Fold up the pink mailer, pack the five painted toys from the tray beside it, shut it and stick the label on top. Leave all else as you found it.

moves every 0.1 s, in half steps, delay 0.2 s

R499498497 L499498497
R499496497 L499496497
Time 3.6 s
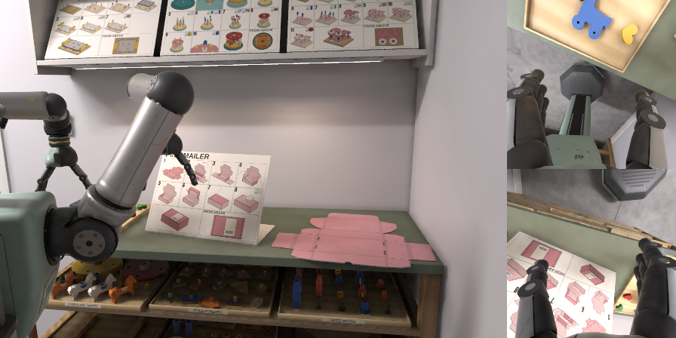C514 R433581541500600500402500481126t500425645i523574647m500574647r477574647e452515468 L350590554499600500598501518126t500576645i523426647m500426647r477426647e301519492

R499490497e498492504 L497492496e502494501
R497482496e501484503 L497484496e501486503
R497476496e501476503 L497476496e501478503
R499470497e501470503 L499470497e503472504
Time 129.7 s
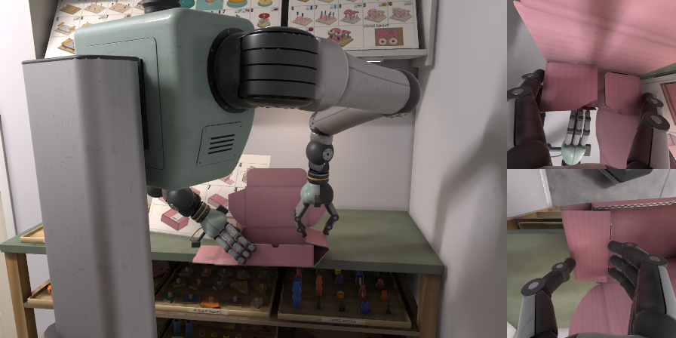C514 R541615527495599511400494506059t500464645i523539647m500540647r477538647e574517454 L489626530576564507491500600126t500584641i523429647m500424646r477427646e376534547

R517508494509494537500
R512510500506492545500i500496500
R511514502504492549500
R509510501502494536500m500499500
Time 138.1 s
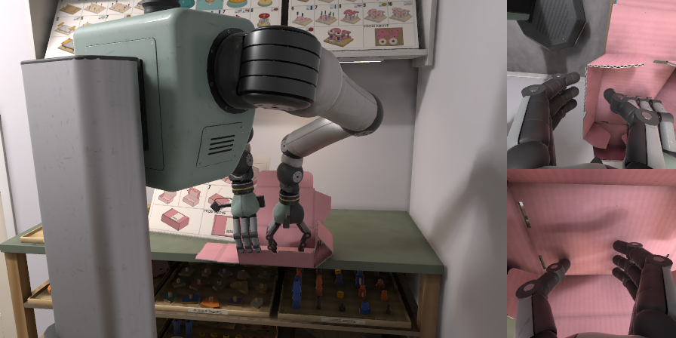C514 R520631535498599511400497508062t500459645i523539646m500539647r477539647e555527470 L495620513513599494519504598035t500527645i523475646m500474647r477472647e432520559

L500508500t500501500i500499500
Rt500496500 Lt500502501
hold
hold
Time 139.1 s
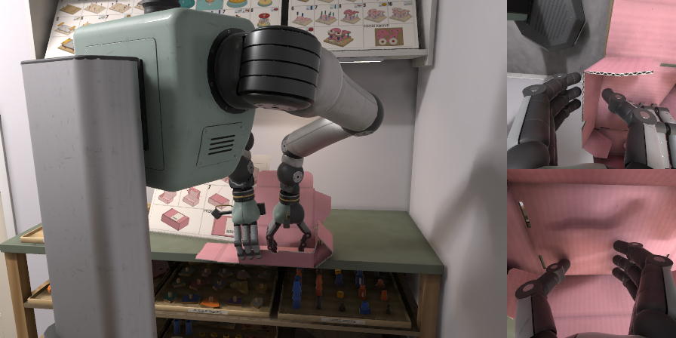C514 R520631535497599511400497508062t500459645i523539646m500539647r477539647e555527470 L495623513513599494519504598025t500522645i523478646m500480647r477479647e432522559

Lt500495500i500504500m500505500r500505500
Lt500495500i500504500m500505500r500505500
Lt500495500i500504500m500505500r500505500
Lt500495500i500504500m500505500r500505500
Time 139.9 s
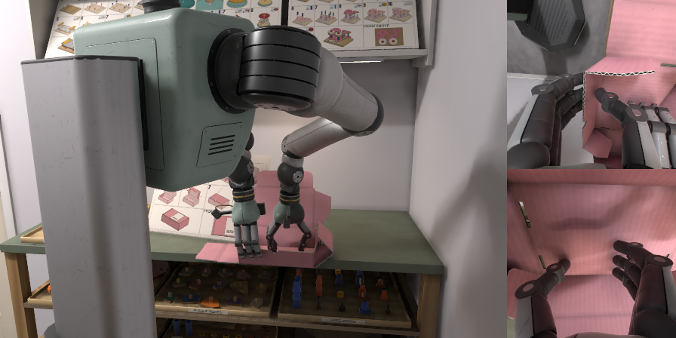C514 R520631535497599511400497508062t500459645i523539646m500539647r477539647e555527470 L495623513513599494520504598005t500512645i523487646m500489647r477487647e432522559

Lt500495500i500504500m500499499
Lt500501500i500504500
Lt500501500i500504500
Lt500490495i500504498m500506498r500505498
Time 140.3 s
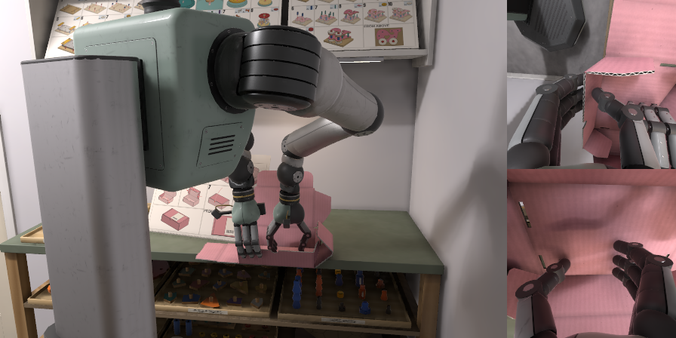C514 R520631535498599511400497508062t500459645i523539646m500539647r477539647e555527470 L495623513513599494519504598003t500509645i523491647m500489647r477486647e432522559

Lt500479489i500509496m500512496r500511496
Lt500471482i500514493m500516493r500516494
Li500514493m500516493r500514494
L500498500t500474484r500514494
Rt500497500 L501498505t500475484i500514493
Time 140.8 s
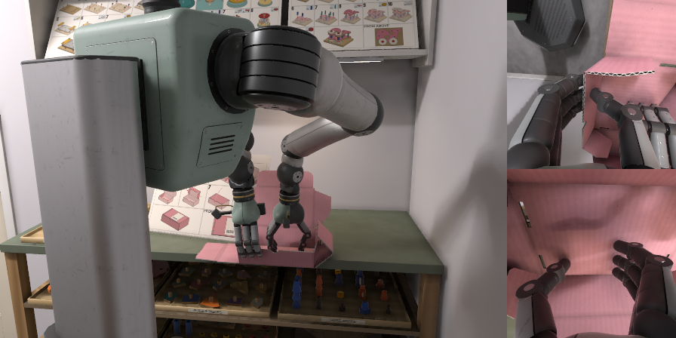C514 R520631535498599511400497508062t500459645i523539646m500539647r477539647e555527470 L495623513513599494519503598000t500506644i523492646m500491646r477489646e432522559

L502498508
L503498511i500515493
L502500513497500501500
L504500514
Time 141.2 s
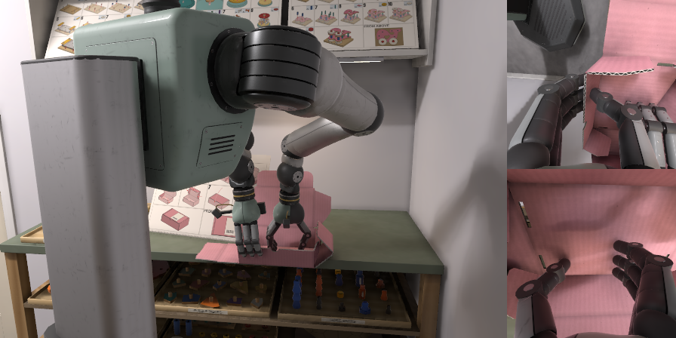C514 R520631535498599511400497508062t500459645i523539646m500539647r477539647e555527470 L496623514513599494519504598000t500506644i523492646m500491646r477489646e431522559

L503500511
L502502508
hold
L501502503
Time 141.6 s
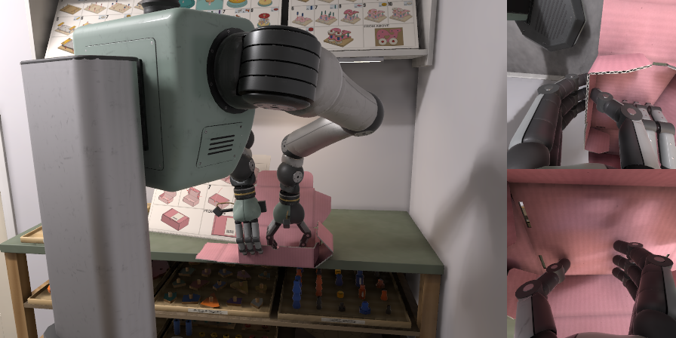C514 R520631535498599511400497508062t500459645i523539646m500539647r477539647e555527470 L496623516513599492520505598000t500506644i523492646m500491646r477490645e430521559

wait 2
R500514496
R500506496
R498500496
R493496496t500501500 L499502502
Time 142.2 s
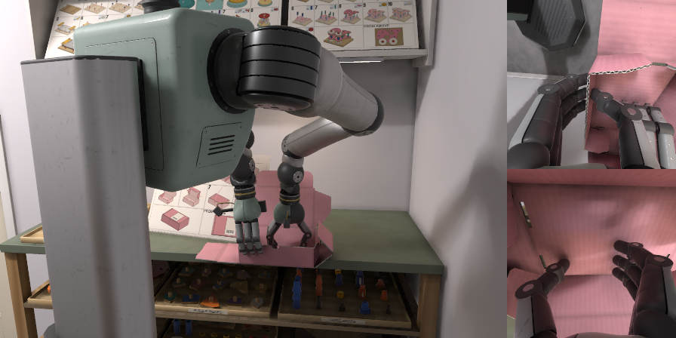C514 R521631535498599511400497508064t500457645i523542647m500539647r477539647e555527469 L496623516512599492519505598000t500506644i523492646m500491646r477490645e430521559

R480496498502494497500t500502500i500507501 L490500494500492500500
R467498497501486498500i500502500 L478498485500486500500
R459498499501484498500i500497500 L469498486500486500500
R455498502501488498500i500493499 L464498491502486501500
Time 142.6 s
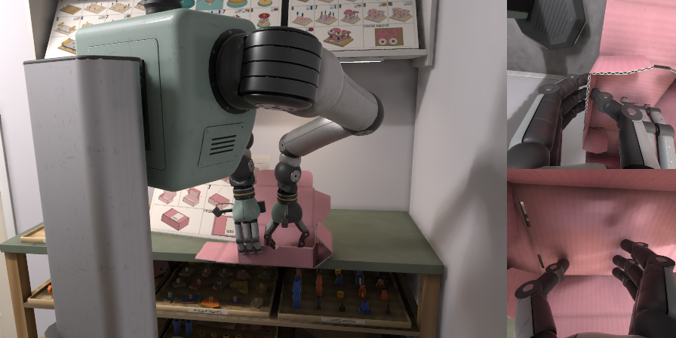C514 R517631535498599512400498503063t500458645i523550649m500539647r477539647e554526470 L494623516513599493514506599000t500506644i523492646m500491646r477490645e429522559

R453498505500490500500i500491498 L459498495502488501500
R452498507500492500500 L459500499500492500500e462494506
R451500509502492501500i500496499 L457500503500492500500
R456500509502492501500i500498500 L461500503500492500500
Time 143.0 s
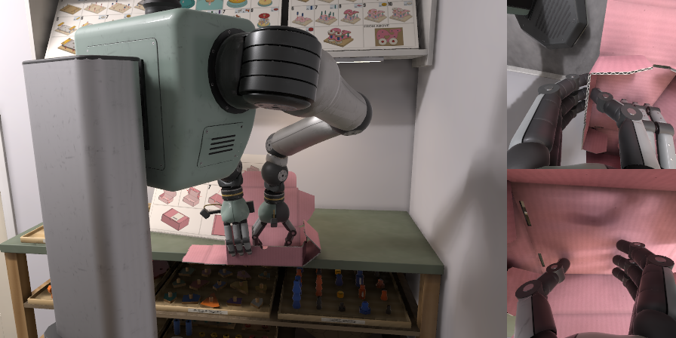C514 R505630537497599512400498494063t500459645i523541647m500539647r477539647e548527474 L484623515514599494505505600000t500506644i523493646m500491646r477490645e422522560

R472506505 L476500498
R491512499 L492498498
R502516497
R505520496 Lt500476485i500515492m500515493
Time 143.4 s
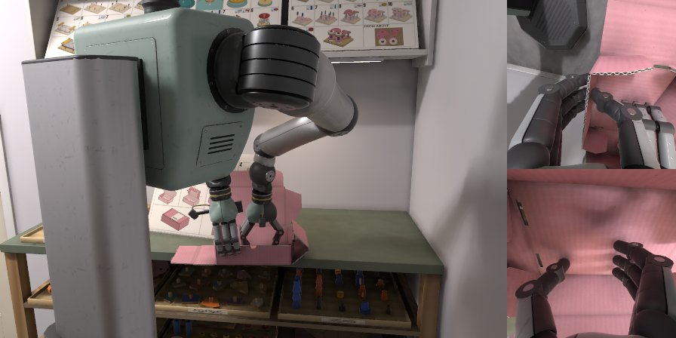C514 R500631539497599512400498491063t500459645i523539646m500539647r477539647e543528476 L480623516514599495502505600000t500506644i523493646m500491646r477490645e416521560

hold
hold
L500496496t500481490i500511495m500512495r500510496
R503520495501500498500i500500502 L501494491t500493497i500504499m500504499r500503499
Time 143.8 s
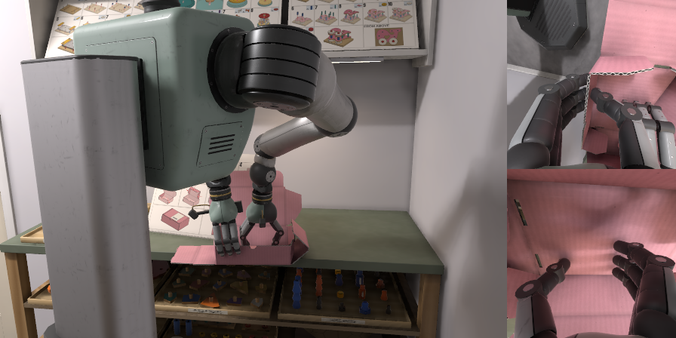C514 R500631539496599512400497491062t500459645i523539645m500539647r477539647e542528476 L480623515514599495502505600000t500506644i523493646m500491646r477490645e416521560

L500484488t500500499i500499500m500499500r500499500
Rt500501500 L497472489t500500499
Ri500500503 L496458491t500500499i500499499m500499499
L491452492499500497500t500500499r500500499
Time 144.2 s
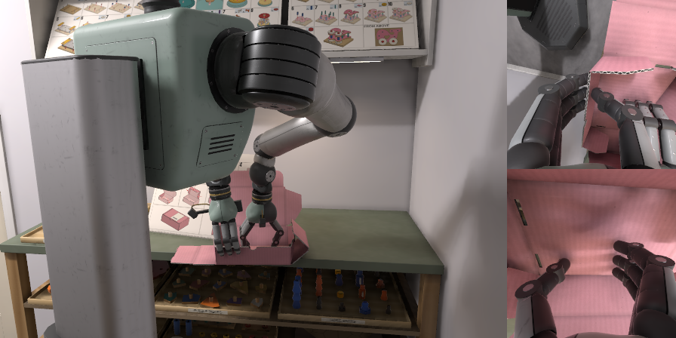C514 R500631539496599511400497491062t500459645i523539645m500539647r477539647e542528477 L479620514514599495502505600001t500508644i523491646m500490647r477488646e416520561

L474458506499500486500t500502500i500497500m500497500r500497500
L457468522497502473500t500509501i500493501m500493501r500492501
L448478530497504466500t500513501i500489501m500490501r500489501e314484462
R500520496t500500501 L444486533498504464500t500515501i500488501m500488501r500487501e309486436
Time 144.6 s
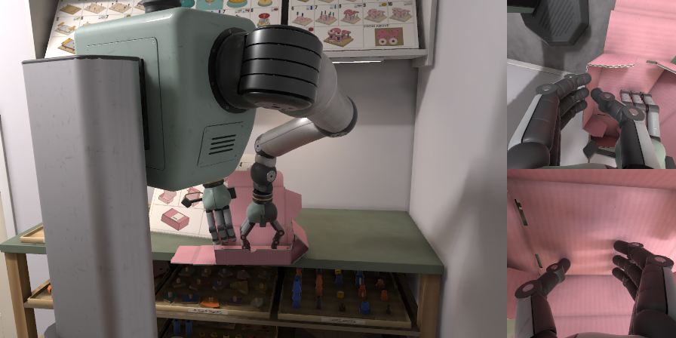C514 R500631539495599511400496491062t500459644i523540646m500539647r477539647e542528477 L474611515524597494504506600005t500510644i523488646m500487646r477485646e399516560

L450496536499504462500t500515500i500487500m500488500r500487500e323488414
L450512538498504460500t500514500i500488500m500488500r500488500
Rt500502501 L456522540498504460500t500513500i500488500m500488500r500488500
L456532540497504461500t500513500i500488500m500488500r500488500
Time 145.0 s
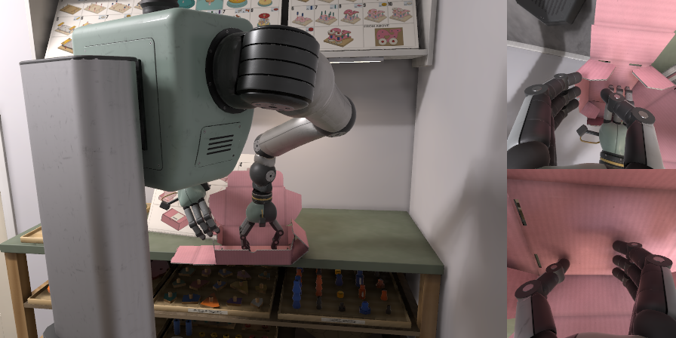C514 R500631539496599511400497491063t500458645i523538646m500539647r477539647e542528476 L463610523549586490509506599036t500526645i523474647m500473647r477470647e361513543

Ri500502502 L460538537499504462500t500513500i500488500m500488500r500488500
Rt500502500 L460540537498504464500t500513500i500488500m500488500r500488500
L467532529498504471500t500513500i500488500m500488500r500488500
L484514512499502486500t500513500i500488500m500488500r500488500
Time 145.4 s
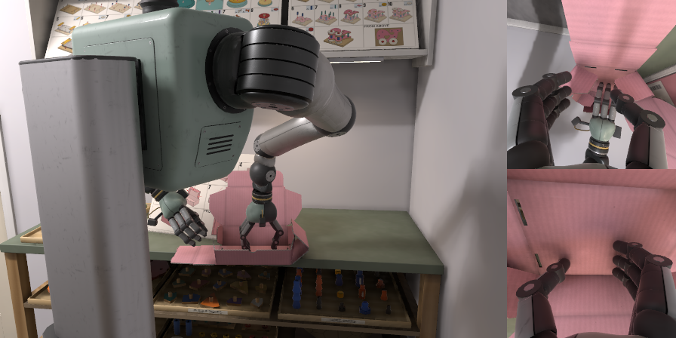C514 R500631539496599511400497491062t500459645i523539646m500539647r477539647e542528477 L454618531571569487513505599064t500541645i523460647m500459647r477456647e351512534

L496504500t500513500i500488500m500488500r500488500
Lt500513500i500488500m500488500r500488500
Lt500513500i500488500m500488500r500489500
Lt500513499i500488499m500489499r500489499
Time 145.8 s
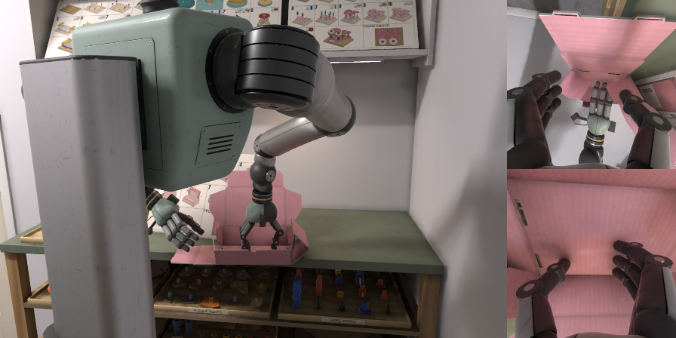C514 R500631539496599511400497491062t500459645i523539646m500539647r477539647e542528477 L452620533575564486515505599093t500555645i523445647m500444647r477442647e351512534

Lt500512500i500489500m500489499r500491500
Lt500511500i500491500m500489499r500489498
Lt500513499i500489499m500489498r500488497
Lt500510497i500489496m500489496r500488494
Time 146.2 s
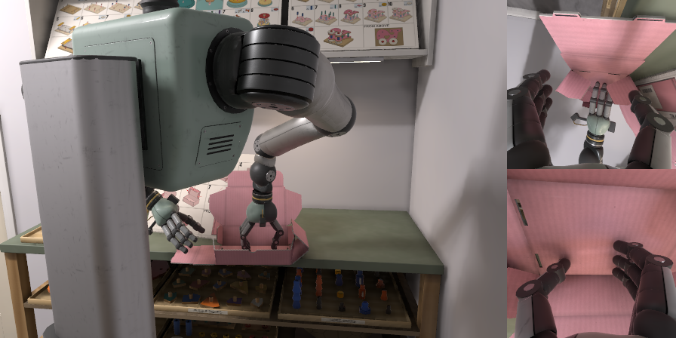C514 R500631539496599511400497491062t500459645i523539646m500539647r477539647e542528477 L452620533575564486515505599122t500569645i523431647m500430647r477428646e351512534

Lt500513494i500489494m500489494r500488493
Rt500501500 Lt500512493i500489493m500488493r500489492
Lt500514491i500488492m500488492r500488492
Lt500513490i500487492m500488492r500487492
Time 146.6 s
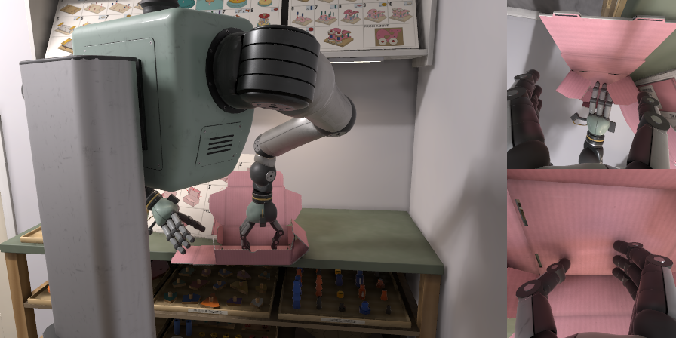C514 R500631539496599511400497491062t500459645i523539646m500539647r477539647e542528477 L452620533575564486515505599126t500583641i523418642m500417641r477414639e351512534

Lt500513490i500487492m500488492r500487492
Lt500513489i500487492m500488492r500491494
Ri500502503
Lt500506494
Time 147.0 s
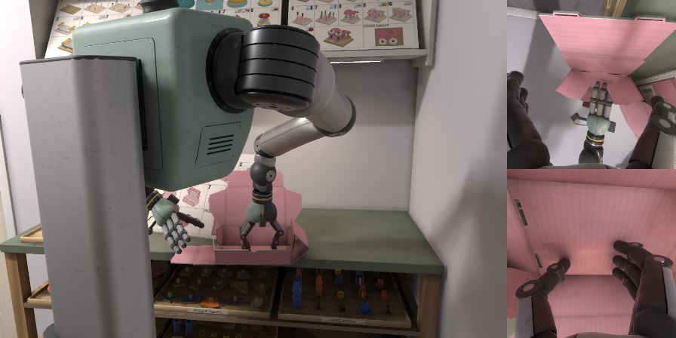C514 R500631539496599511400497491062t500459645i523539646m500539647r477539647e542528477 L452620533575564486515505599126t500597631i523402632m500402632r477399630e351512534

L505504499i500499499
Rt500502499i500502502 L527528502
L548548505
L558546503
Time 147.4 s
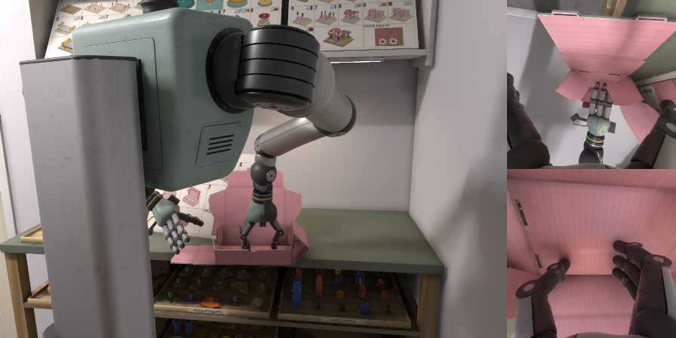C514 R500631539495599511400496491062t500460645i523539647m500539647r477539647e542528476 L456624533575564485515505599126t500602625i523398629m500398629r477398629e354515537

Rt500501500 L556530502
L547514499
Ri500502502 L541504496
L534498489503500499500
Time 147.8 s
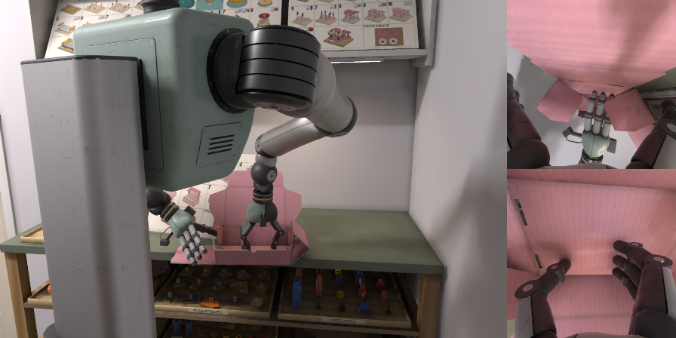C514 R500631539495599510400496491061t500460644i523539647m500539647r477539647e542528476 L467630534575564485515505599126t500603625i523398629m500398629r477398629e365522544

Rt500500501 L526492483505500499500
L521486480507498500500
L519480479507498500500
L514486483t500499501
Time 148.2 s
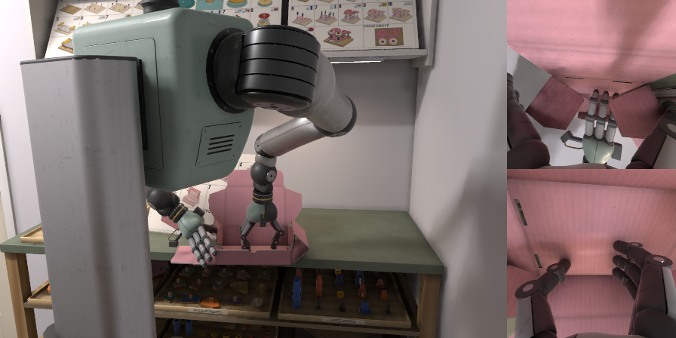C514 R500631539495599510400496491062t500460645i523539647m500539647r477539647e542528476 L472629531576564488513502599126t500603624i523398629m500398629r477398629e368524545

Ri500503502
L509494496503504499500
hold
Rt500500501i500504502 Li500502501m500502501r500502501
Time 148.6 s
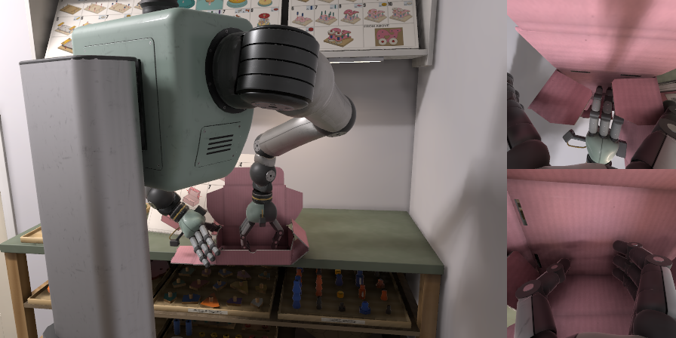C514 R500631539496599511400497491062t500460645i523538647m500539647r477539647e542528476 L473627530576564491511501599126t500603624i523398629m500398629r477398629e367524545

L509494501i500506504m500506504r500506504
L509494505i500510505m500509505r500510505
L508494507i500511507m500511507r500511507
L508494507i500511507m500511507r500511507
Rt500499500 L509494508i500511508m500512508r500511508
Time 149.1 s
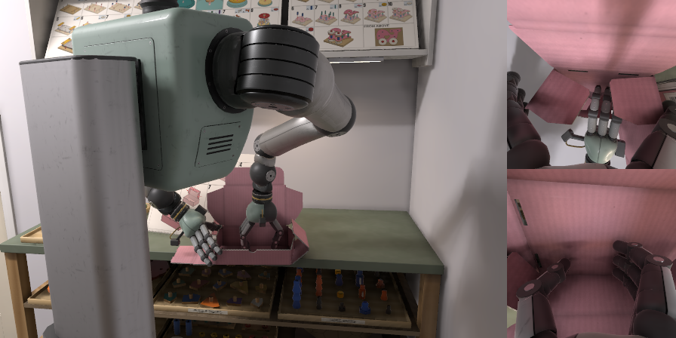C514 R500631539496599511400497491062t500460645i523539647m500539647r477539647e542528476 L473627531576564491512501599126t500603624i523407634m500407634r477407634e368524545

Ri500504502 L508494509i500512508m500511508r500499499
L508494509i500512507m500499499
Ri500505502 L508496509i500512505
L510494510t500492506i500503501m500508503r500509505
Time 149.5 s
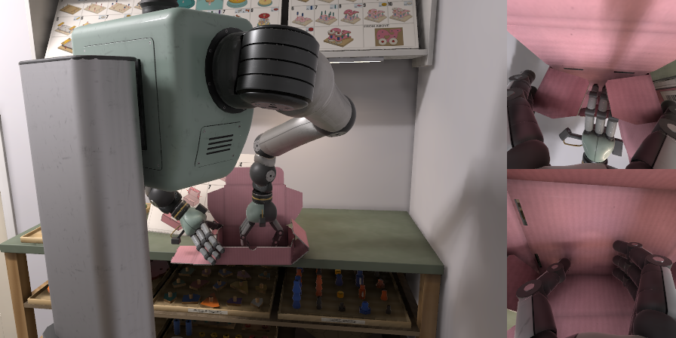C514 R500631539496599511400497491062t500460645i523539647m500539647r477539647e542528476 L473627532576564490512501599126t500603624i523420643m500415640r477410636e367524545

Rt500499500 L508494509t500482512i500506502m500516507r500516509
L508494507t500474516i500512504m500521509r500521510
Lt500477513i500513504
Lt500476513i500521506m500517507r500514506
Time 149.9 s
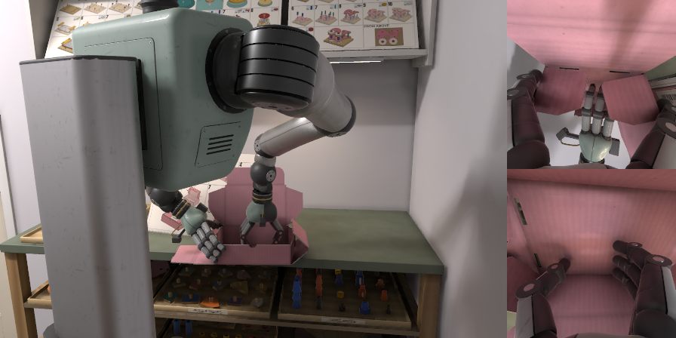C514 R500631539496599511400497492062t500459645i523538647m500539647r477539647e542528476 L473626534576564490512501599126t500593632i523426645m500423643r477421642e367523545

Ri500506502 Lt500477511i500525506m500518506r500516506
Li500525505m500517506r500515506
Ri500507502 Lt500483507i500524504m500516504r500513505
Ri500508502 Li500524504
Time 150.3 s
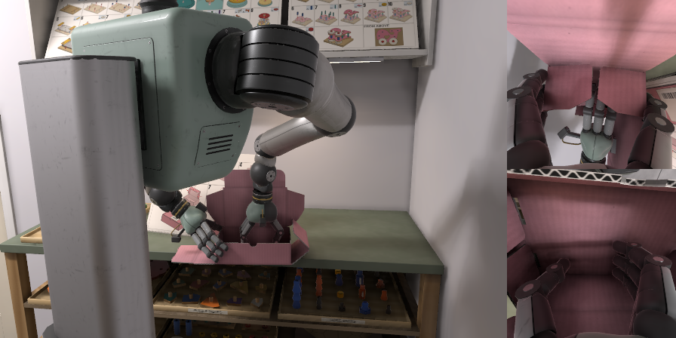C514 R500631539496599511400496492063t500459645i523538646m500539647r477539647e542528476 L473626534576565490513501599126t500579640i523432648m500432648r477432648e367523545

Rt500501500 Lr500514504
Lt500483507i500525504
Lt500489505i500516503m500511503r500511503
R502518492t500499500i500510501m500501500r500501500 Lt500497502i500513503m500507502r500507502
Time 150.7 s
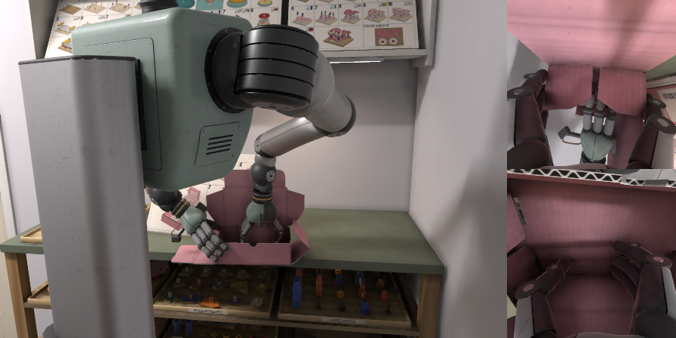C514 R500631539496599511400497492063t500459645i523538646m500539647r477539647e542528476 L473626534576564489513501599126t500581640i523432648m500432648r477432648e367523545

R502502492 Lt500501500i500509502m500502501r500503501
R501480491t500499500i500510501 Lt500503499i500505502m500499500r500500501
R501440491i500508501e517460503 Lt500503499i500503501m500498500r500498500
R505402487i500497500 Lt500493505i500509499m500509499r500506499
R515390481502504504500i500493499 Li500512499
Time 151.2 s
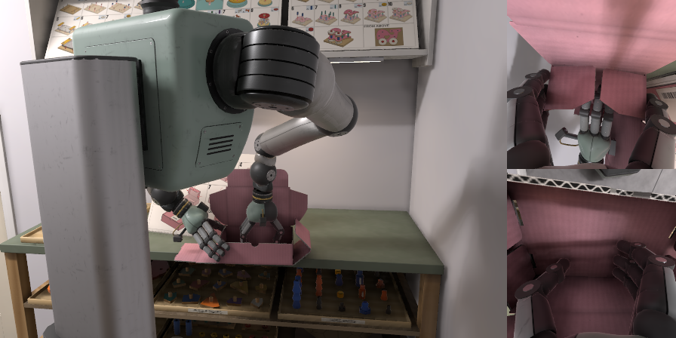C514 R501626538497599511400498492064t500458645i523547648m500540646r477540647e545524476 L475626535576564489514500599126t500587638i523433648m500431648r477430648e368523546

R534398478503510511500 Lt500489507i500513500m500510500r500508500
R561412475504514521500 Lt500491505i500507501m500504500r500503500
R582432474505516531500 Lt500492505i500506501r500502500
R602466476505508540500 Lt500492504i500505500r500501500
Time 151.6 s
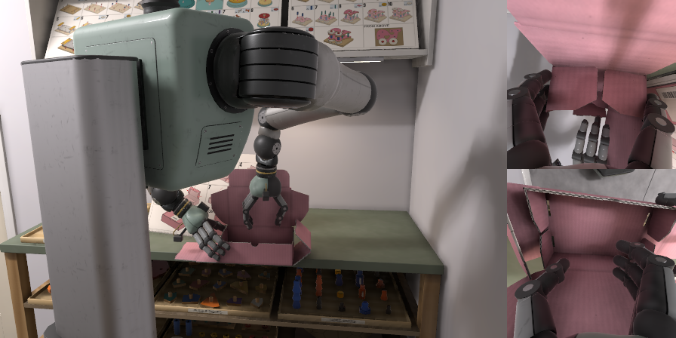C514 R505606535492599514400492496064t500458645i523541647m500540646r477540647e560514468 L474626535576564490514500599126t500587639i523437647m500436647r477436647e368523546

R611496479504498546500 L501498498t500493504m500503501
R609516480504492549500
R596528482505492551500 Li500505501
R569546484505492551500 Lt500494503r500501500
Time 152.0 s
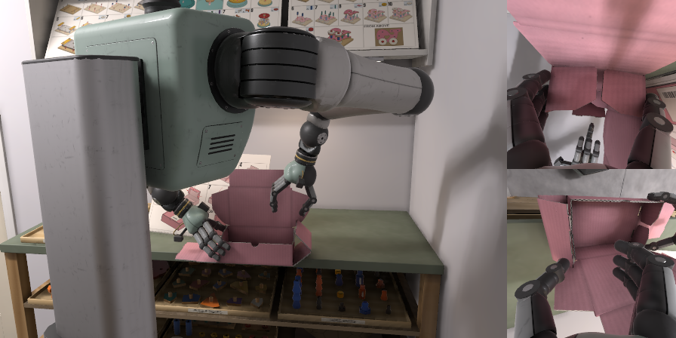C514 R530601530459589518409459498064t500458645i523541647m500540646r477540647e579518447 L475626535576565490513500599126t500586639i523436646m500435646r477435647e368523546

R540562486502490552500 Lm500504500
R508576491502490552500 Li500505501
R487572495504494546500e434552563
R486542496504498525500
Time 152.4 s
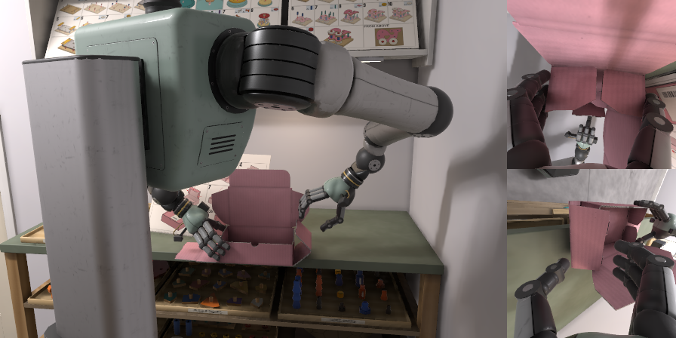C514 R540611527430569515429430492064t500458645i523541647m500540646r477540647e574530450 L475626535576565490513500599126t500586639i523435646m500435646r477434647e368523546

hold
hold
R501498494500500500500
hold
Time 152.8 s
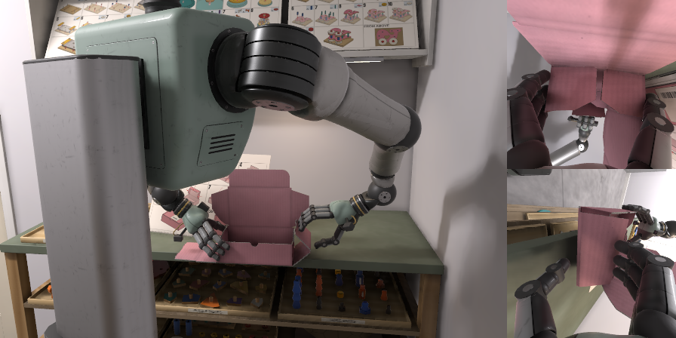C514 R537619527419557515442420489064t500458645i523541647m500540646r477540647e569533454 L475626535576565490514500599126t500586639i523435646m500435646r477434646e368523546

R498498499
hold
hold
hold
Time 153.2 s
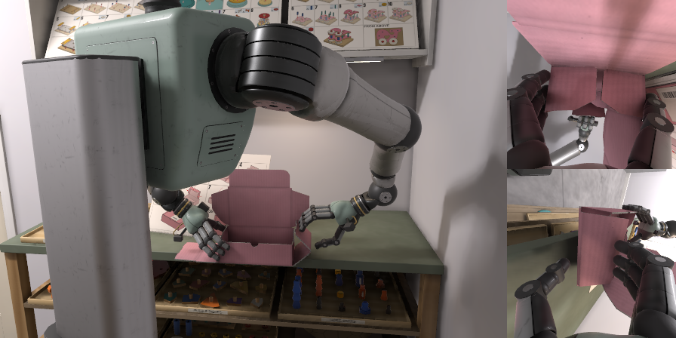C514 R537619527419557515442420489064t500458645i523541647m500540646r477540647e569533454 L475626535576565490514500599126t500586639i523435646m500435646r477434646e368523546

hold
hold
R472500488500508500500
R448502486500516500500
R449496492501514498500
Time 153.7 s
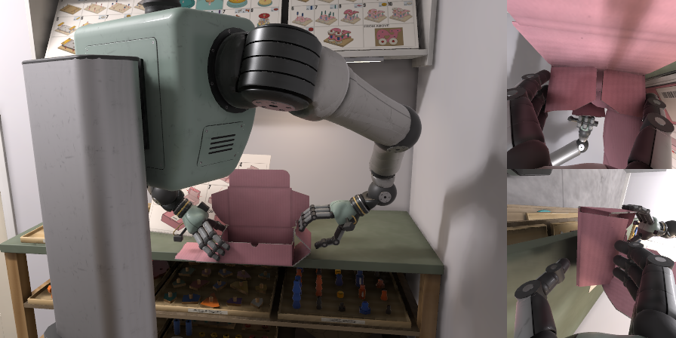C514 R534619527419557516441419491064t500458645i523541647m500540646r477540647e571535451 L475626535576565490514500599126t500586639i523435646m500435646r477434646e368523546

R454494499
R459492504
R466492503499500497500
R479494500t500501500
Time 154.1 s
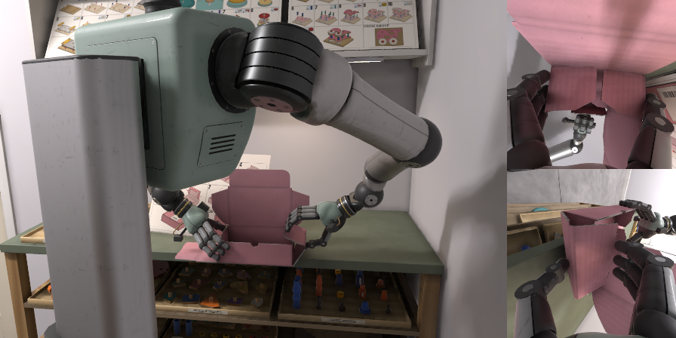C514 R525618527421558522440420494064t500458645i523541647m500540646r477540647e574540443 L475626535576565490513500599126t500586639i523435646m500435646r477434646e368523546

R492498498
hold
Rt500502500
Rt500501500i500498500m500498500r500498500 Lt500496502i500504501m500503501r500501500
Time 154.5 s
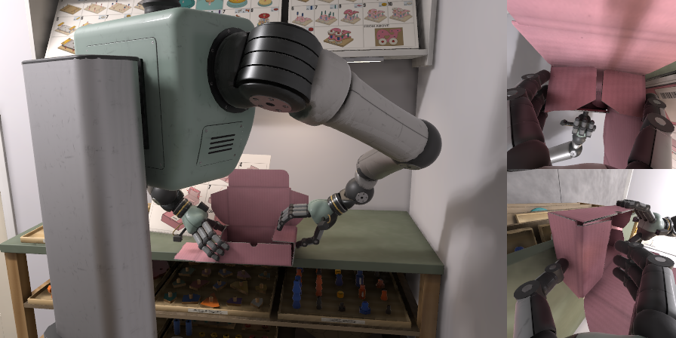C514 R522618527422559522439421495065t500457645i523541647m500540646r477540647e574540442 L474626535576565490513500599126t500586639i523435645m500435646r477434646e368523546

R497498498500500500500i500495500m500495500r500495500 L507498500t500499501i500501500m500501500
R495498497501500498500t500500501 L510498503t500501500i500499500m500499500r500499500
R498498496501500498500t500500501i500495500m500495500r500495500 L511498504
Rt500504500i500499500m500499500r500499500 L511498504501502498500i500499500m500499500r500499500
